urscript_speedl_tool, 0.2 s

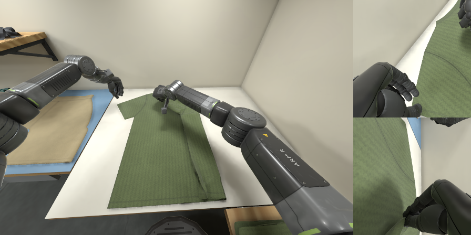R -83 435 596, 12 81 58, -92 -13 36, 0, tips 15 41 126, 22 51 126, 4 49 126, -13 47 121, -28 49 109. L -313 368 544, 0 100 0, -29 -1 -96, 12, tips 15 -34 124, 21 -60 126, 4 -60 125, -12 -61 122, -28 -63 109. Base. Head -3 35. Camera 472, 1 70 71, 100 -1 0

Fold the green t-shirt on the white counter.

speedl(in_tool([0.018, -0.001, 0.024, 0.00, 0.00, 0.00]), a=5) # right
rq_move(255) # right
set_thumb([0.000, 0.000, 0.000]) # right
set_index([0.000, 0.000, 0.000]) # right
set_middle([0.000, 0.000, 0.000]) # right
set_ring([0.000, 0.000, 0.000]) # right
set_little([0.000, 0.000, 0.000]) # right
speedl(in_tool([0.000, 0.000, 0.000, 0.00, 0.00, 0.00]), a=5) # left
rq_move(224) # left
set_thumb([0.000, 0.000, 0.000]) # left
set_index([0.000, 0.000, 0.000]) # left
set_middle([0.000, 0.000, 0.000]) # left
set_ring([0.000, 0.000, 0.000]) # left
set_little([0.000, 0.000, 0.000]) # left
set_base([0.000, 0.000, 0.00])
set_head([0.00, 0.00])
